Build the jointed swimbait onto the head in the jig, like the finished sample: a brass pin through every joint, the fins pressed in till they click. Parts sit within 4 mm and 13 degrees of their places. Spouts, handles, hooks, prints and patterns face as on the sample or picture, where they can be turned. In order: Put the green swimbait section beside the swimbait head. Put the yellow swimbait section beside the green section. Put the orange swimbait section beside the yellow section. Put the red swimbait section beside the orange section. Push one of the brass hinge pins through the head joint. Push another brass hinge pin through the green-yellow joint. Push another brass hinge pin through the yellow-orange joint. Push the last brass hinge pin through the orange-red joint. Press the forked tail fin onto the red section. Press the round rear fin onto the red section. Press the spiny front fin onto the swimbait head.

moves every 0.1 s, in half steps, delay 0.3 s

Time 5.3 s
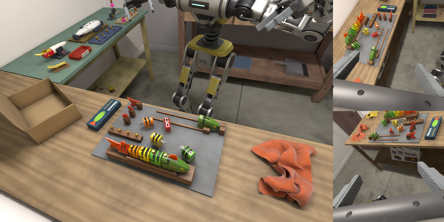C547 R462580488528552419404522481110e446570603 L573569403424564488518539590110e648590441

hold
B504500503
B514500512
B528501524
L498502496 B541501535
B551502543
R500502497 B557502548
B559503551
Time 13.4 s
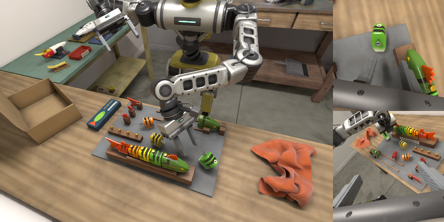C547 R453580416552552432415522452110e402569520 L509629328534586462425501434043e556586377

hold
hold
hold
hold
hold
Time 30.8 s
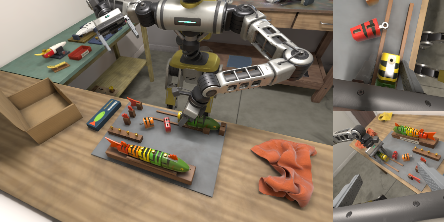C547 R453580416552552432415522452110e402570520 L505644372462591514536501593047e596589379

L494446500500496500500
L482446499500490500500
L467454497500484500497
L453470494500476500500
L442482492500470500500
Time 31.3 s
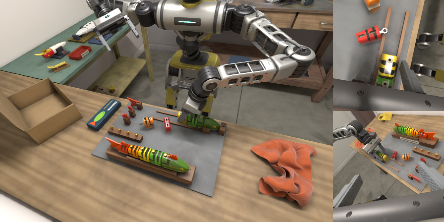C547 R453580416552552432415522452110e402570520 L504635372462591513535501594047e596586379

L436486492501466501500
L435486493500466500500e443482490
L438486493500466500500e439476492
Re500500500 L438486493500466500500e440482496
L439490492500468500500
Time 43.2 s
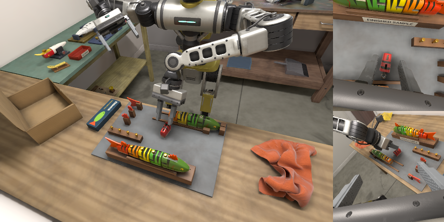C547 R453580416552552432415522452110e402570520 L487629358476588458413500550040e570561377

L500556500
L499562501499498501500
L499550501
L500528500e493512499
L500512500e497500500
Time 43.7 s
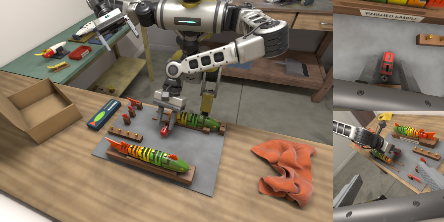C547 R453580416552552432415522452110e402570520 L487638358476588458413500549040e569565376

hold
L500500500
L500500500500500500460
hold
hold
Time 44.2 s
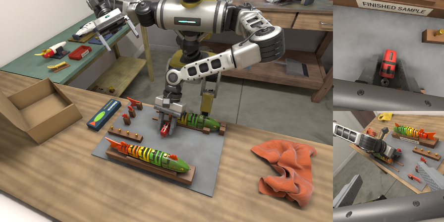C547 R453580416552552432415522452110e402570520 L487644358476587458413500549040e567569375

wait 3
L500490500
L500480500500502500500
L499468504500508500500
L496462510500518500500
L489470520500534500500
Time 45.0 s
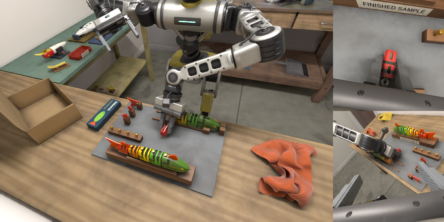C547 R453580416552552432415522452110e402570520 L487643358476587458413500549024e567568375

L487484529500550500500
L485494533500558500500e524494501
L485496536500562500500e518496501
L485498539500564500500e516500501
L485500539500564500500
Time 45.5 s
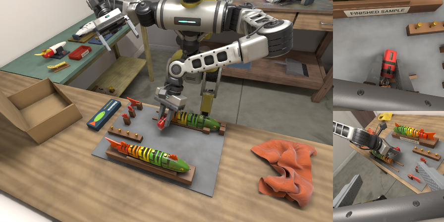C547 R453580416552552432415522452110e402570520 L485636362466587465428500569024e572565376

L487500537500562500500
L487500540500564500500
L488500539500564500500
L490502537499562501500
L492512531499554501500
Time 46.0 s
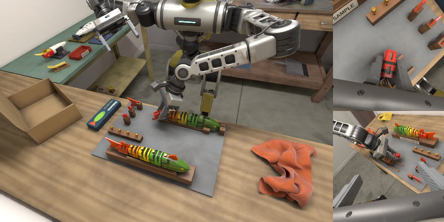C547 R453580416552552432415522452110e402570520 L481635372452587490479500598024e576565376

L495524526500542500500
L500532514500526500500
L507532504
L508522500500504500500
L506512497
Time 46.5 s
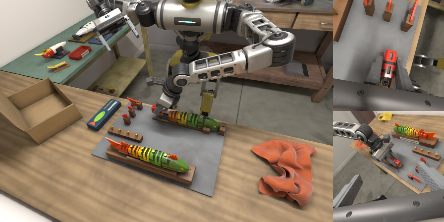C547 R453580416552552432415522452110e402570520 L479638382454587515531500595024e575573375

L503504497
hold
hold
L504500498
L511502497
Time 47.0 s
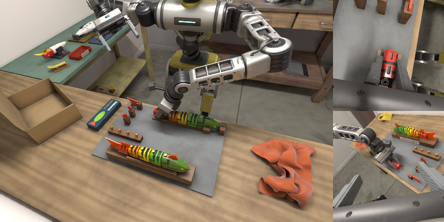C547 R453580416552552432415522452110e402570520 L480643382454587518536500593024e575577375

L517504494
L521502492
L518500492
L514500494
L508500497
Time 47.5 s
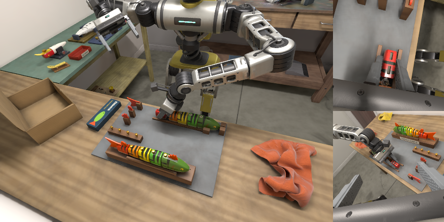C547 R453580416552552432415522452110e402570520 L483644381454587518536500593024e577577375

hold
hold
L500500500500500500516
hold
hold
hold
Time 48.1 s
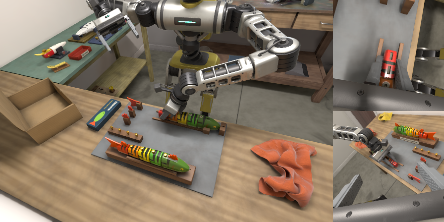C547 R453580416552552432415522452110e402570520 L486644380454587518536500593024e581577375

hold
hold
hold
hold
hold
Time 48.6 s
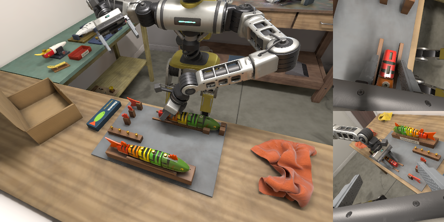C547 R453580416552552432415522452110e402570520 L486644380454587518536500593040e581577375

hold
hold
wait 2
R503508489501500501460 L500488500
R504520473504500504460 L500474500
R506536450507498510460 L503456497
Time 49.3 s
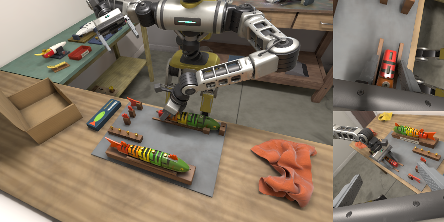C547 R453580416552552432415522452110e402570520 L486644380454587518536500593040e581577375

R510550432510498512460 L508444494500500503500e518470504
R511558419513498515460 L522442482503500508500
R511560416513500515487 L542450471505502513540
R512560415512500517500 L560462457508504518540
R511562416513498518500 L569470450510504521540
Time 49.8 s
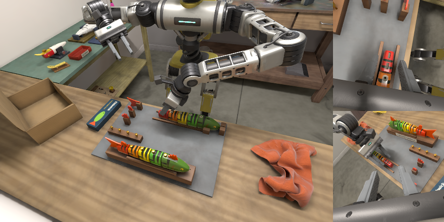C547 R455590404549560436414519452028e395579502 L487633379453586518536500593040e583573376

R511562416513498518500e523526398 L575476447511504524530
R511562416512498517500e530516404 L576476446511504524500
R511562416512498517500 L576474446511504524500
R509562415513498518500 L576474446509506522500
R509560415513498518500 L576474446509506522500
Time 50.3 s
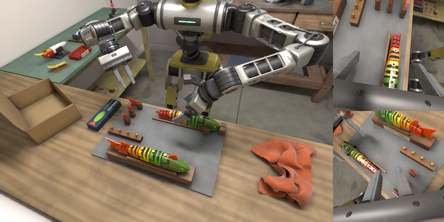C547 R458607380539574446413511453026e398592468 L505623366438574526539500592110e603577381

R509560418510498518500 L575472447511504524500
R508558428507500515500 L576474446512504522500
R504554440507500513500 L575474447512504522500
R500540462506498508500 L572474450510504521500e488502492
R499526480 L565476454509504520500
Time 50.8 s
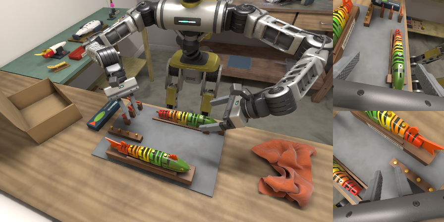C547 R461624357527586456413503452026e410595444 L526616351425555536543500590110e614583387

R498512493499500501500 L547482468506502514500
L529492481504502507500
L512496490
L503498497500500500500
hold
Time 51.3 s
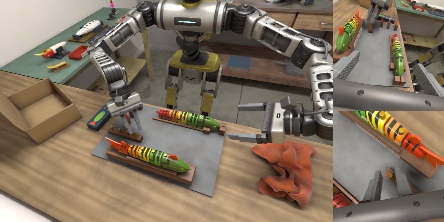C547 R462632350523588459413500451026e417596436 L543610339418538542545500589110e611585385

hold
hold
hold
L499502499
hold
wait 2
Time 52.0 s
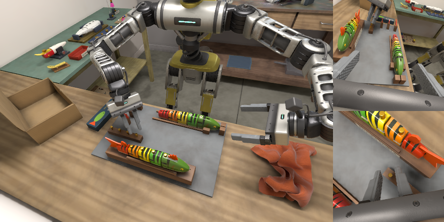C547 R462632350523588459413500451026e417596436 L544609339418538542546500589110e609585385

R501514499
R501530499
R501532499
R500524500
R500514500
R500504500
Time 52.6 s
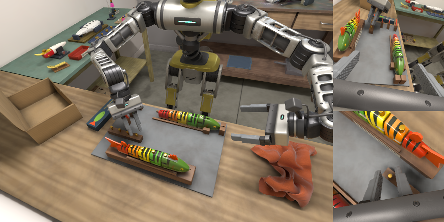C547 R462635350523588459413500451026e417598436 L544609338418538542546500589110e609585385

hold
R500498500500500500474
hold
R500500500
hold
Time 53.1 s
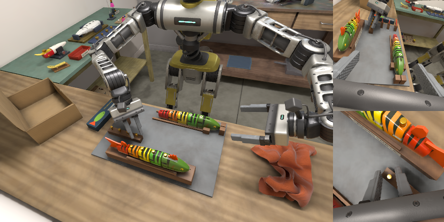C547 R462638350523588459413500451026e418599437 L544609338418538542546500589110e609585385

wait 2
R500492500
R500482500
R500466500
R503456500
R516450504500498500500
R534454508500492500500
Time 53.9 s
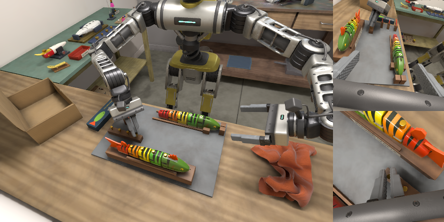C547 R462636350523588459413500451008e417599436 L544609338418538542546500589110e609585385

R560466513500486500500
R583478518500480500500
R594488520499478501500
R598492521499476501500
R601494521500476500500
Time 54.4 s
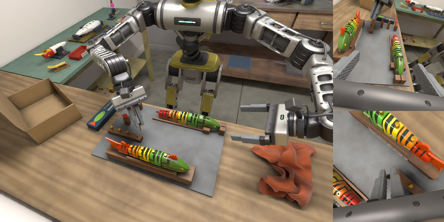C547 R469625352525588460416500446008e419594433 L544609338418538542546500589110e609585385

R601492521499476499500
R600492523499476499500
R600492523500476500500
R598494521500476500500
R591496520500478500500
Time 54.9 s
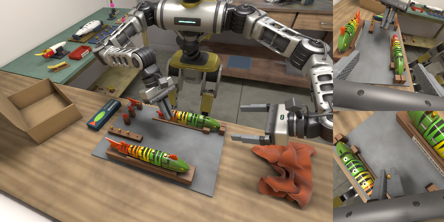C547 R497622357533588466430499429008e429593425 L544609338418538542546500589110e609585384

R573500516499482499500
R550506511499488499500
R526508505
R509508503500498500500
hold
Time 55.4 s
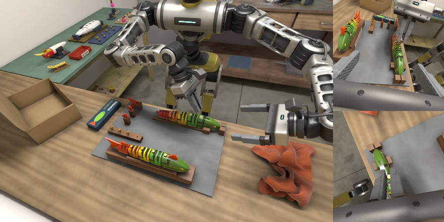C547 R522621363539588473446498416008e443592418 L544609338418538542546500589110e609585385

R500502500
hold
hold
hold
R500504503
R499508504
